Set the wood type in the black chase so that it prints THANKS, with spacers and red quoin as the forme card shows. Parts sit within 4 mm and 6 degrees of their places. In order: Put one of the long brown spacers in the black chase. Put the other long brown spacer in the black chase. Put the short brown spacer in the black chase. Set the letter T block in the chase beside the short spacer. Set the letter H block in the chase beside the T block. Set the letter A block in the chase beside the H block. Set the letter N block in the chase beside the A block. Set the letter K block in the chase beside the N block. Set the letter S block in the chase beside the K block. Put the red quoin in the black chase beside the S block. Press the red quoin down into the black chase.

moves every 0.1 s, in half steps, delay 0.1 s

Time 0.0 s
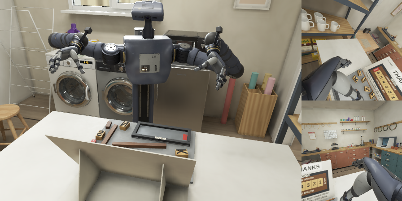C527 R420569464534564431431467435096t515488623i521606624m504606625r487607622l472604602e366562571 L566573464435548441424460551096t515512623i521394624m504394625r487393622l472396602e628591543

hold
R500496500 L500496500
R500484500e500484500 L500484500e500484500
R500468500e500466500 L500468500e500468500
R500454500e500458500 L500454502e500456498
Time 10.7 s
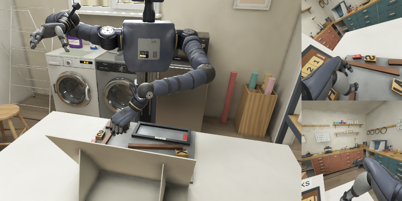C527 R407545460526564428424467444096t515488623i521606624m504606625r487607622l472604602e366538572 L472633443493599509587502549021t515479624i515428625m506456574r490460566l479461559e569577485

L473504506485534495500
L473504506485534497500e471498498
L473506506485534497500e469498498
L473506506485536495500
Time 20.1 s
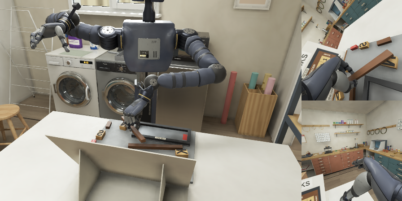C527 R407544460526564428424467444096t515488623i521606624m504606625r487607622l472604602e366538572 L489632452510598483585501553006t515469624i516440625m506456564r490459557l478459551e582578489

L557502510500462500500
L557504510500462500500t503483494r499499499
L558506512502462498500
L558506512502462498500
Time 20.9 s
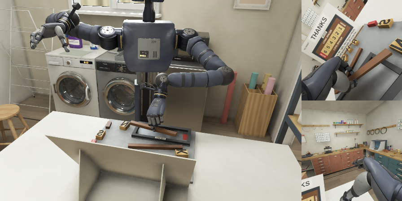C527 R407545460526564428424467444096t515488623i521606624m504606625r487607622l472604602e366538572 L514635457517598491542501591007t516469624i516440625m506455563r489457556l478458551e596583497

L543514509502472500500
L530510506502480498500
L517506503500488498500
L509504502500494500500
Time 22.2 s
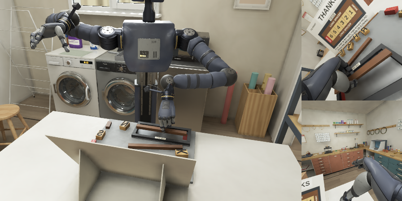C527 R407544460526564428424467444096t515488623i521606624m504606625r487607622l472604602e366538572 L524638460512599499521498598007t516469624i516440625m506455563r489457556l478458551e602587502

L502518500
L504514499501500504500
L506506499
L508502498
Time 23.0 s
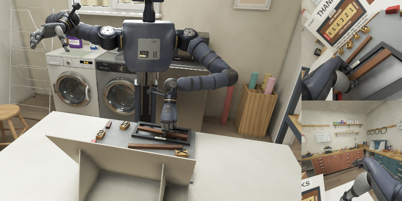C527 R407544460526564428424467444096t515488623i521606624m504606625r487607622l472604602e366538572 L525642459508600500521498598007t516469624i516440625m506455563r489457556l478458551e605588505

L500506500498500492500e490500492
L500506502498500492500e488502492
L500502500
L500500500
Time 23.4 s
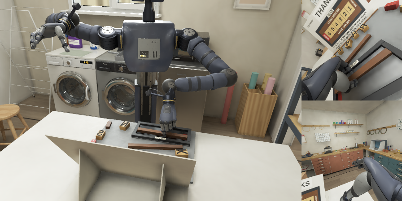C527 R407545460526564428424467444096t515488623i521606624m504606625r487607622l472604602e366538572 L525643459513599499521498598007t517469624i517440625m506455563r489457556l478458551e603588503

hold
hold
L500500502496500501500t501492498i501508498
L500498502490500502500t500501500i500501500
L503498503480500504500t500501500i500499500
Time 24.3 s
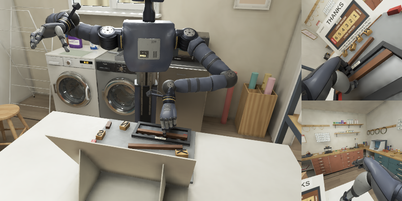C527 R407544460526564428424467444096t515488623i521606624m504606625r487607622l472604602e366538572 L525642459509597479520519596011t516472624i517436626m506455563r489457556l478458551e606592508

L494498481481500506500t499502500m500500506r500501505l500501503e499506504
L495500475488500503500m500500506l501501505
L493500477t499500500m500501505r500500502l500500503
L497500484l500500502
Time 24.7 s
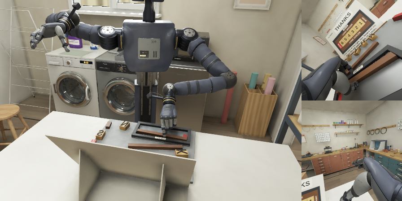C527 R407544460526564428424467444096t515488623i521606624m504606625r487607622l472604602e366537572 L524642455506593464519534592018t516476624i516430626m506456570r490459561l478460555e606593510

L498498492m500500502r500500502l500500502
L502498500m500500502r500500502
L503496503
L501488506r500500502
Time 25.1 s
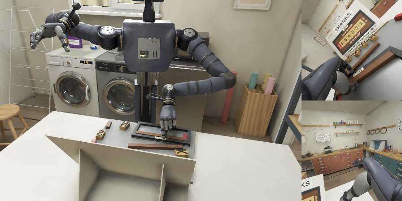C527 R407544460526564428424467444096t515488623i521606624m504606625r487607622l472604602e366538572 L524641453505593464519534592018t515477624i516430626m506457574r490459563l478460558e605593509

L501480506l501501501
L501472506
L501470504r500501501
L500482502
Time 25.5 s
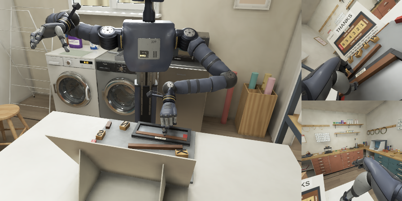C527 R407544460526564428424467444096t515488623i521606624m504606625r487607622l472604602e366538572 L524637454506593464519535592017t515476624i516430626m506457574r490459565l478461559e606592509

hold
L500500500
hold
L500500498500500502500t500503500i499497499
L496500491506500509500
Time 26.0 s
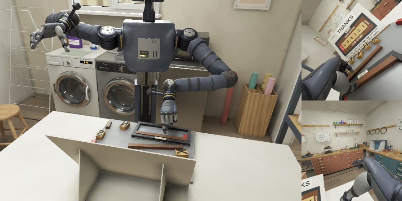C527 R407544460526564428424467444096t515488623i521606624m504606625r487607622l472604602e366538572 L524635455505593464519534592017t515476624i516430626m506457574r490460566l479461560e606591509

L492502483512498518500e505490497
L488500474516498527500i500499500
L485500470519498531500
L487500468521498532500
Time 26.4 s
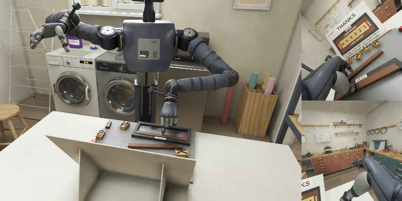C527 R407544460526564428424467444096t515488623i521606624m504606625r487607622l472604602e366538572 L521635451491596473513528595022t515479624i515427625m507457575r490460566l479461560e607590508

L487498468522496534500
L487500468522496534500
L485506470521498532500
L485508470519498533500
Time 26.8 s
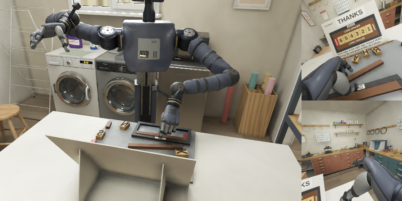C527 R407544460526564428424467444096t515488623i521606624m504606625r487607622l472604602e366538572 L517636444468594488506514599022t515479624i515427625m507457575r490460566l479461560e608589509

L485510470519498533500
L491510475516498525500e497496495
L494506483510498518500
L496502491506498511500
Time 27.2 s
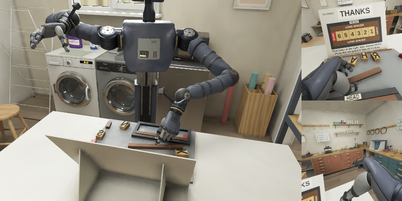C527 R407544460526564428424467444096t515488623i521606624m504606625r487607622l472604602e366538572 L514637439449586499503502600022t515479624i515427625m507457575r490460566l479461560e607589508

L497502497
L500500498500500502500
hold
hold
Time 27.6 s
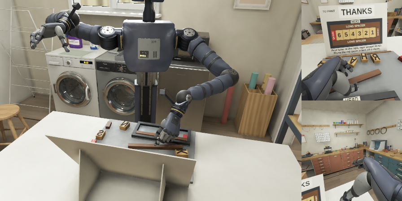C527 R407544460526564428424467444096t515488623i521606624m504606625r487607622l472604602e366538572 L513638438446584501502500600022t515479624i515427625m507457575r490460566l479461560e607589507

hold
L500518502t500495500i500503500
L499534504500498500500
L498536502i500503500
L500528500t500496500i500503500
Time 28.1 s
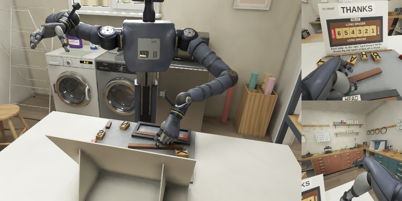C527 R407544460526564428424467444096t515488623i521606624m504606625r487607622l472604602e366538572 L513641438446584501502500600017t515475624i515429625m507457575r490460566l479461560e606591508

L502518500i500503500
Lt500497500i500503500
Lt500496500i500503500
Li500503500
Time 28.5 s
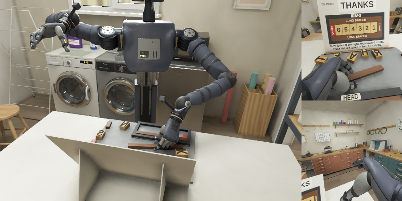C527 R407544460526564428424467444096t515488623i521606624m504606625r487607622l472604602e366538572 L513645438445584501501500600012t515471624i515432625m507457575r490460566l479461560e605594509

Lt500497500i500504500
L500492500t500496500
L501468506500502500500t500501500i500499500
L506444517500504500500t501495498i501505498m500500499r500500499l500500499
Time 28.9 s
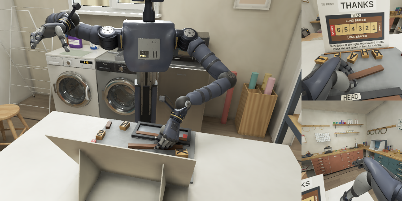C527 R407544460526564428424467444096t515488623i521606624m504606625r487607622l472604602e366538572 L513645438446584501501500600007t515468624i515435625m507457575r490460566l479461560e605593509

L519448549500510500500t501488496i502512496m500500497r500500497l501500497e542464515
L532468581500516498500t501484495i502516495e559464536
L537490596500520498500i501511497m500500497r500500497l501499497
L535508595500520500500t499506503i498494503m500500502r500500503l500500502
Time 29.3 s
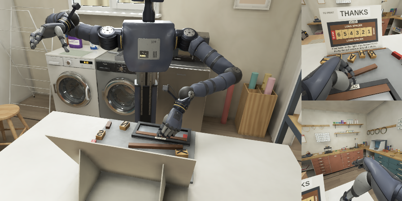C527 R407545460526564428424468444096t515488623i521606624m504606625r487607622l472604602e366538572 L517635448446584504508500600000t516458621i517446622m507457572r490460564l479461557e614587513

L527516576502516500500t499505503i499495503
L517516552502512500500t499503503i499497503
L508510527t500498501i500501501l500500501
L504506509t500495500i500504500
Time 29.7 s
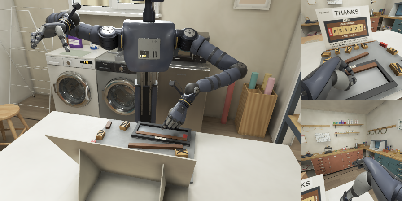C527 R407544460526564428424467444096t515488623i521606624m504606625r487607622l472604602e366538572 L523637465448585510520500598000t515462624i516441625m507457574r490460566l479461559e623584523

L500500502t500495500i501506500
hold
Lt501498499i501504499
L496498489500498500500t500500499i500501499
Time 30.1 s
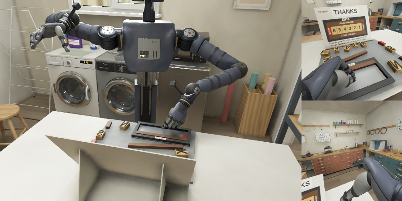C527 R407544460526564428424467444096t515488623i521606624m504606625r487607622l472604602e366538572 L524638466448585511520500598000t515458625i516445626m507457574r490460566l478461559e624584524

L489492466500494500500t500508500i499493500
L480488443500490500500t500517500i499485500
L472486426500486502500t500518500i499483500
L470492418500484502500
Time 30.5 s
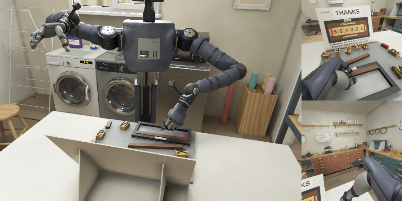C527 R407544460526564428424467444096t515488623i521606624m504606625r487607622l472604602e366538572 L521637460447585509516500599003t515466625i516439626m507457574r490460566l478461559e620586520

L471504420500486500500t500506500
L476512436498488500500e458512464
L484510456498490500500
L493506475
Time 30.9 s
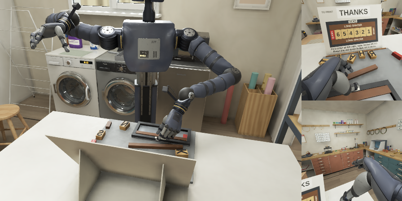C527 R407544460526564428424467444096t515488623i521606624m504606625r487607622l472604602e366538572 L515637443446584504506500600021t515478625i515428626m507457574r490460566l478461559e610589510

L497502486500496500500
L499500494
hold
hold
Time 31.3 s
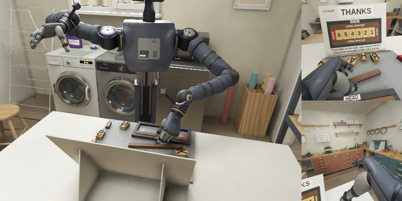C527 R407544460526564428424467444096t515488623i521606624m504606625r487607622l472604602e366537572 L514638439446584502503500600022t515479625i515428626m507457574r490460566l478461559e607589508

L500500500
hold
L500510500t500493500i500506500
L500526500
L500534500498500500500t500494500i500506500
L498532500t500495500i500506500
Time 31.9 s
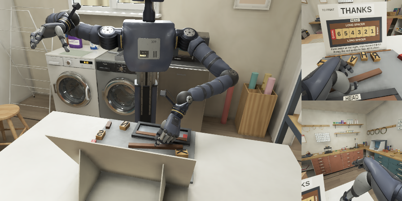C527 R407544460526564428424467444096t515488623i521606624m504606625r487607622l472604602e366537572 L514640439446584502503500600014t515474625i515432626m507457574r490460566l478461559e607591509

L500522500t500495500i500506500
L500510502t500495500i500507500
L500504500t500498499i500503499
L500502500t501493498i502509497m500500499r500499498l500500499
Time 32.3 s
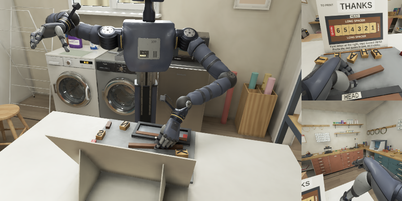C527 R407544460526564428424467444096t515488623i521606624m504606625r487607622l472604602e366537572 L514645439446584501503501600007t515469625i515437626m507457574r490460566l478461559e606593510

Lt501486495i502515494m500500497r500500497l501500497
L500498500t501482494i503518494r500500497
L501482504i503517494m500500497r500500497l501499497
L504454507m500500497r500500497
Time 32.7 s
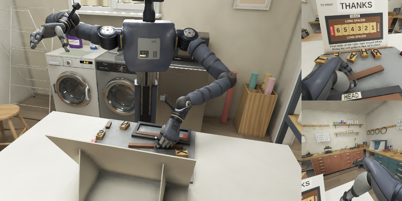C527 R407544460526564428424467444096t515488623i521606624m504606625r487607622l472604602e366537572 L514645439446584501503501600006t515468624i515439625m507457572r490460564l479461557e606594510

L513444530500506500500m500500497r500500497l500500498
L524456566500514500500m500500497r500500497l500500498e553464526
L534478591500518500500e563466544
L537500596500518498500t502484495m500500497r500499497l500499498
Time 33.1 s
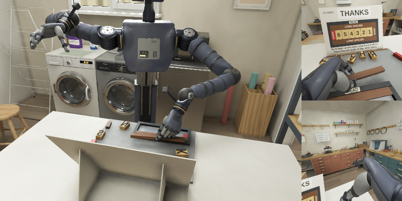C527 R407545460526564428424468444096t515488623i521606624m504606625r487607622l472604602e366538572 L516636446446584503508501600005t515468624i516439625m507456568r490460560l479460554e613588512

L532512583502516498500
L521516561502514500500m500500497l500499498
L512512538500510500500
L507510521m500499498r500499499l500499499
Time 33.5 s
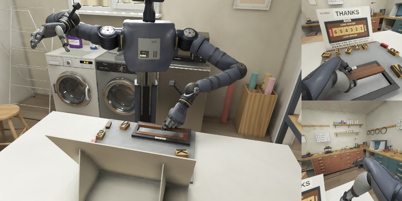C527 R407544460526564428424467444096t515488623i521606624m504606625r487607622l472604602e366538572 L523637464448585509519501598006t515468624i516439625m507456565r490459557l478459552e623585523

L504506509502502500500
hold
Lt503483495r500499499
L500498500
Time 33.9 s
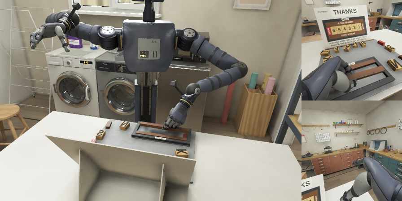C527 R407544460526564428424467444096t515488623i521606624m504606625r487607622l472604602e366538572 L524639467448585511521500598006t515468624i516439625m507455563r490458557l478458551e624584525

hold
L500504500500498498500
L498514500501494496500
L498518500501492496500
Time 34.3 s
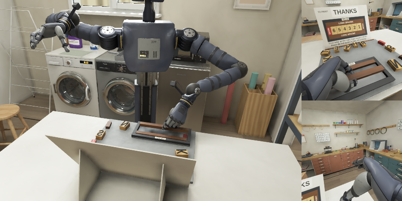C527 R407544460526564428424467444096t515488623i521606624m504606625r487607622l472604602e366538572 L524639467448585511521500598006t515468624i516439625m507455563r490458556l478458551e624585525

L498514500501496496500
L496508501
L494504501500500498500
L494502501
